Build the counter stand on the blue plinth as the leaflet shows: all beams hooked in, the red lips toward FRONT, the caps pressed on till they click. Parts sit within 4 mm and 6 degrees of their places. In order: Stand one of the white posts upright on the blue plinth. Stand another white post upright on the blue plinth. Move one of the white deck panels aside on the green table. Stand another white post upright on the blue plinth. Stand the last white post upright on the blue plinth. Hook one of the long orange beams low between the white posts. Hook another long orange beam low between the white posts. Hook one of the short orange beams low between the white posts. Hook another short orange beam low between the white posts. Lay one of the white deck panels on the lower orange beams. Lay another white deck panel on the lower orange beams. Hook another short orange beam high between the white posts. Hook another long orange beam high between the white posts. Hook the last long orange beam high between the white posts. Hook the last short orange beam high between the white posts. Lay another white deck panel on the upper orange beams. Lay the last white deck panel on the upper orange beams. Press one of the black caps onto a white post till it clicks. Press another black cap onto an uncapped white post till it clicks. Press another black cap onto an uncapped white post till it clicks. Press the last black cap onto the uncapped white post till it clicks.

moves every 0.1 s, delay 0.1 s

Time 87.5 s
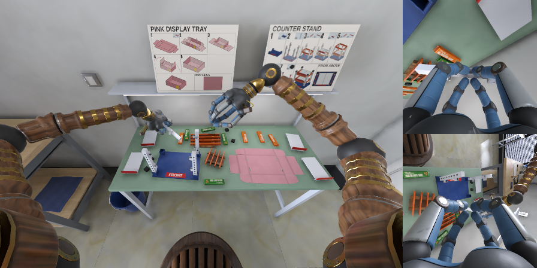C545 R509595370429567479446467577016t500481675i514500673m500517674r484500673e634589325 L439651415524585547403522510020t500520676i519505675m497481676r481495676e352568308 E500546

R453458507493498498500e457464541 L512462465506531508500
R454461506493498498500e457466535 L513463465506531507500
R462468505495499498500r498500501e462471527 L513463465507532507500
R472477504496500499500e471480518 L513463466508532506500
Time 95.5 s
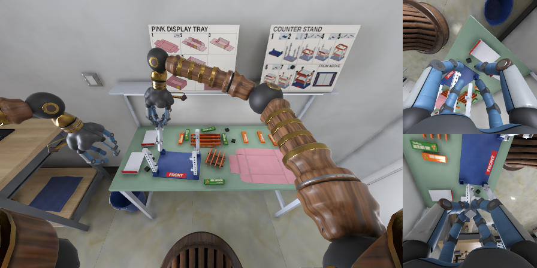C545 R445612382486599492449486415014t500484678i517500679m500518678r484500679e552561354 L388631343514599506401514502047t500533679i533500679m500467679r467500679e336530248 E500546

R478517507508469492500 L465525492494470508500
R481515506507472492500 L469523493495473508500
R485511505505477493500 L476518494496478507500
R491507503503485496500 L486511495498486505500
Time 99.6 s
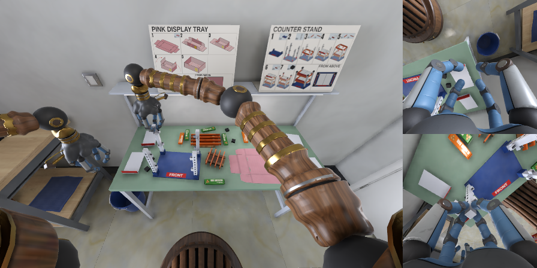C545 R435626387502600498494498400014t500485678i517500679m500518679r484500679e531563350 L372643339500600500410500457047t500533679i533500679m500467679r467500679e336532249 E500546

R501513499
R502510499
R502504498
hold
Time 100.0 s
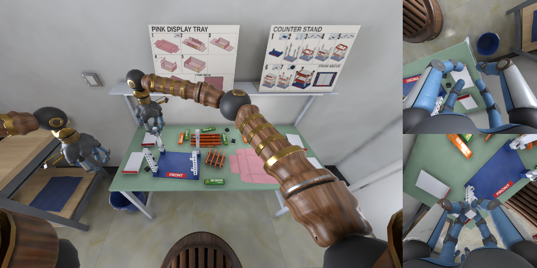C545 R435631387502600498494498400014t500485678i517500679m500518678r484500678e531566350 L372643339500600500410500457047t500533679i533500679m500467679r467500679e336532249 E500546

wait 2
Rt500510494i483501490m501484491r516501490
Rt500501499i498500499m500498499r502500499
Rt500499500i501500500m500501500r499500500
Rt500499500i501500500m500501500r499500500
Rt500498500i501500500m500502500r499500500
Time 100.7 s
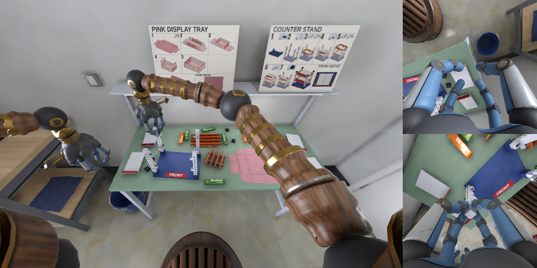C545 R435631387502600498494499400018t500483678i519500679m500520679r482500679e531566351 L372643340500600500410500457047t500533679i533500679m500467679r467500679e336532250 E500546

Rt500498499i502500499m500502499r498500499
Rt500492500i508500499m500507499r491500499
Rm500506500r491500500
Rt500494501r493500500
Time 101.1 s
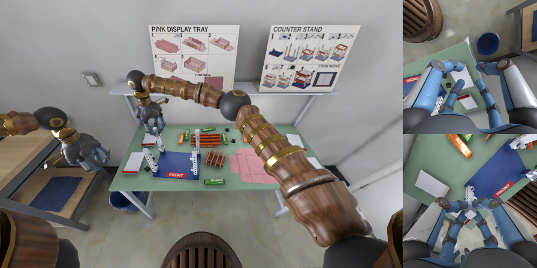C545 R435632387502600498494498400027t500477678i523500678m500524678r478500678e532566350 L372643339500600500410500457047t500533679i533500679m500467679r467500679e336532249 E500546

Ri502500501r498500501
R501493499
R501480499e495488498
R507472499501498501500t500504500i496500500m500496500r504500500e502483500 Le501499505
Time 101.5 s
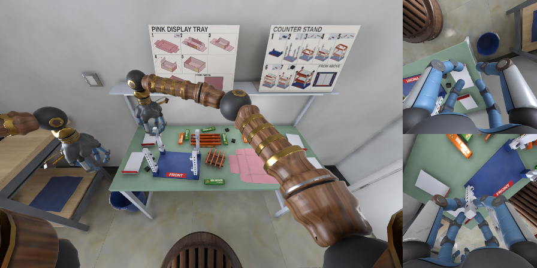C545 R435629387502600498494498400033t500474678i527500679m500526679r473500679e531563350 L372643339500600500410500457047t500533679i533500679m500467679r467500679e336532249 E500546

R520472500502496502500i495500500r505500500
R536484502502494503500t500504500i494500500m500495500r505500500
R549507505503491504500t500499500i498500499m500499500r501500499e553508510
R551527509503489504500t500503499i494500497m500494498r506500497e557518507
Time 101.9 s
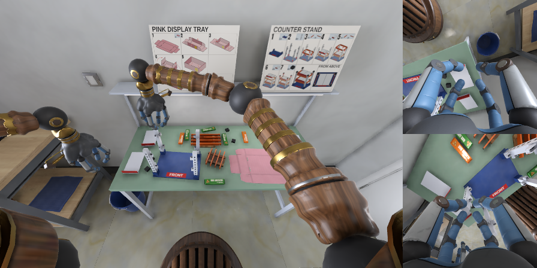C545 R446621388499600502502502400025t500478678i522500679m500522679r478500679e550561354 L372643340500600501410500457047t500533679i533500679m500467679r467500679e337531250 E500546

R545541511503488503500t500501500i498500500m500498500r502500500e547527503
R538547515503487501500t500502499i497500499m500497498r502500499e535529500
R535547521502487500500t500505497i492500496m500492496r508500496e525524499
R537543526501486499500t500500501i500500501m500500501r500500501
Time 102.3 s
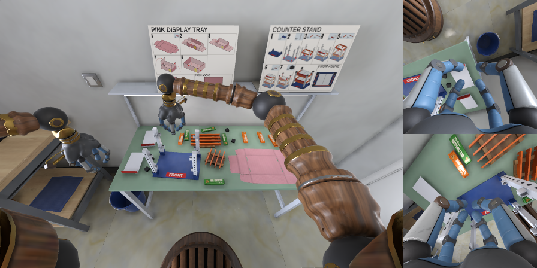C545 R464640395495600506520507402020t500479678i519500678m500519677r481500678e567572355 L371643339500600500410500457047t500533679i533500679m500467679r467500679e336532250 E500546

R541537530500483498500t500499500i500500501m500500501r500500501
R546533526500482498500t500503499i495500498m500496498r505500498
R552529517500481498500t500500501i502500501m500502501r498500501e531513494
R555527505499481498500t500501500i498500499m500498499r502500499e535510493
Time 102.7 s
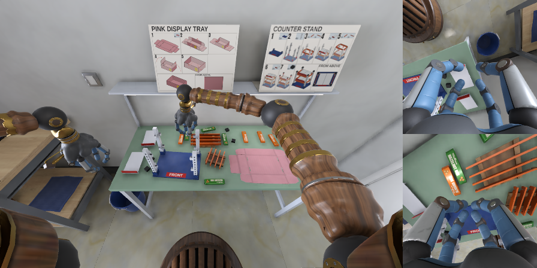C545 R482656407496600504545506411014t500482677i514500676m500515676r485500676e579579353 L372643339500600500410500457047t500533679i533500679m500467679r467500679e336531249 E500546

R555524493497481498500t500504498i494500497m500493497r506500497e537511491
R549521485496483498500t500499501i504500502m500503502r497500502e534511490
R538516483497487498500t500498502e527508491
R524510486498491498500e515503495
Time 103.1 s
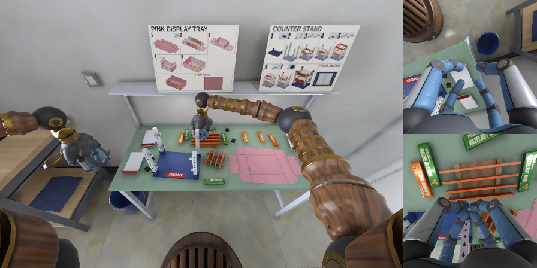C545 R504667404498600500568501426013t500482677i515500677m500515677r485500677e595584349 L371643339500600501410500457047t500533679i533500679m500467679r467500679e336531249 E500546

R510504492e503501499
R502500497i501500500e496503501
Re496502501
hold
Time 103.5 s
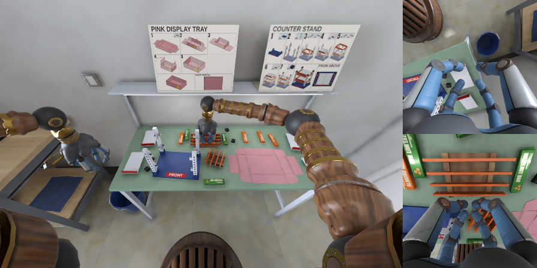C545 R508669401500600498572499430019t500480679i519500679m500519679r481500679e597584348 L371643339500600500410500457047t500533679i533500679m500467679r467500679e336531250 E500546

R501503501503500500500
R501509504509500500500
R501514505513500500500
R501514505513500500500
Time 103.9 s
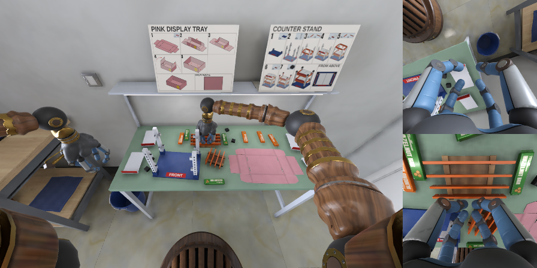C545 R508671403500600507572505431019t500480679i520500679m500519679r481500679e599585347 L371643339500600500410500457047t500533679i533500679m500467679r467500679e336531249 E500546

R501514504511499500500
R501515501
R501516499
R501516499
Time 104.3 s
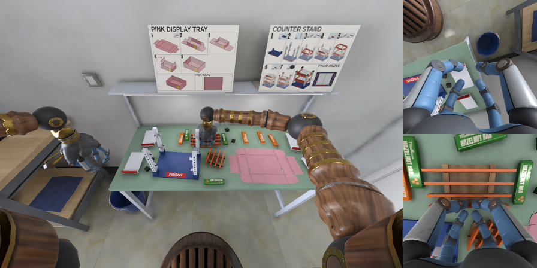C545 R508678405500598519572513432020t500480679i520500679m500519679r481500679e600589346 L371643339500600500410500457047t500533679i533500679m500467679r467500679e336531250 E500546

R501514499
Re496502501
hold
Rr499501500
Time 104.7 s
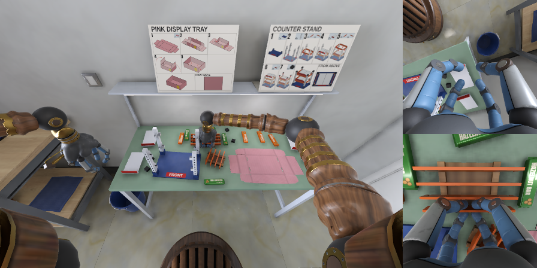C545 R508683405500598519572513432019t500480679i520500679m500519679r481499679e600590346 L371643340500600500410500457047t500533679i533500679m500467679r467500679e336531250 E500546

Rt500505500i495500500m500496500r504501500
hold
Rt500505500i495500500m500495500r504500500
Rt500502499i498500499m500499499r501500499
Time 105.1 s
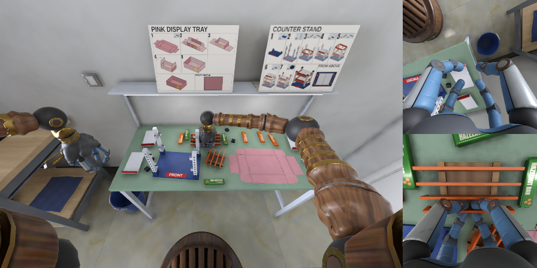C545 R508683405500598519572513432014t500483680i517500679m500517679r483500679e600590346 L371643340500600500410500457047t500533679i533500679m500467679r467500679e336531250 E500546

Rt500505497i493500496m500493496r507500496
Rt500510494i486500492m500486492r514500492
Rt500512493i483501490m500482490r518500490
Ri486502491m501485491r516498491
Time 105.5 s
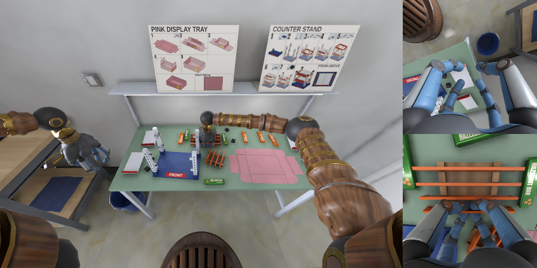C545 R508683405500598519572513432009t500486678i513498677m499514678r486501678e600590346 L371643340500600500410500457047t500533679i533500679m500467679r467500679e336531250 E500546

Rt500509495i490503494m502488493r512497493
Rt500507496i493503496m503491495r509497495
hold
Ri492504496r509496495
hold
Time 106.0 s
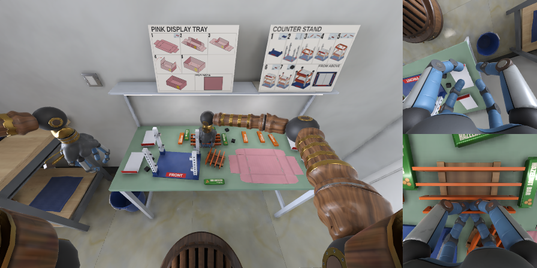C545 R508683405500598519572513432008t500486678i513499677m499514677r486501677e600590346 L371643339500600500410500457047t500533679i533500679m500467679r467500679e336531250 E500546

R501494499
R501482499
R495472503498501501500
R485469510493503502500i492505495m504491495r509495495
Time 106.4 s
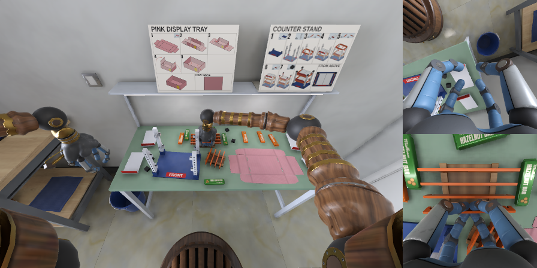C545 R507676406499598518572513432008t500486678i513499678m499514677r486501677e600587347 L371643339500600500410500457047t500533679i533500679m500467679r467500679e336531250 E500546

R471471512490504502500t500508495i490505494m504489493r511494493
R457476507490506501500t499510494i489505493m504487492r513494492e448491516
R449480497492507500500i487505492m504486491r514494491e445490514
R447481487495507499500t499511494m504486492e448491510
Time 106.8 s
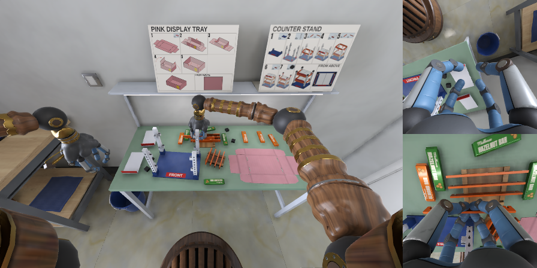C545 R490666408499600503566503425008t500486678i513499677m499513677r487501677e581583352 L371643339500600500410500457047t500533679i533500679m500467679r467500679e336531249 E500546

R450481479497507499500t499511494i487506493r514493492e456493506
R455482473499507499500t499511494e462494504 L502498498500500500500
R462484473500506500500e471497502
R471488478500504501500e476497502
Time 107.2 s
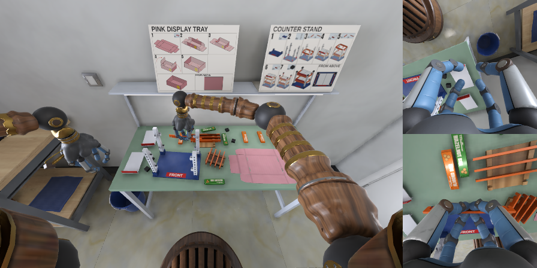C545 R470659398500600501557500418008t500486678i513499677m499513677r487501677e565580354 L372643339500600500410500457047t500533679i533500679m500467679r467500679e336531250 E500546

R482493484499502501500
R493496493500501500500i488507492m505486491r514492491
R499498498
hold
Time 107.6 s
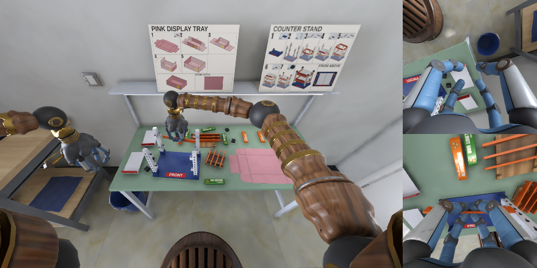C545 R465657394500600500556500417008t500486678i513499677m499513677r487501677e562579354 L372643339500600500410500457047t500533679i533500679m500467679r467500679e336531250 E500546

hold
L501499499
R501499498t499511494i488508493m506486492r514491492
R501499493500501501500
R501500488
R501500487
